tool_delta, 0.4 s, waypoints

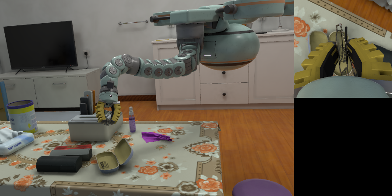R -165 309 968, -4 79 -61, -92 -26 -29, 14. Camera 487, -2 24 97, 100 7 0

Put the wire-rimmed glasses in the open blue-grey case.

R460481558500500500497
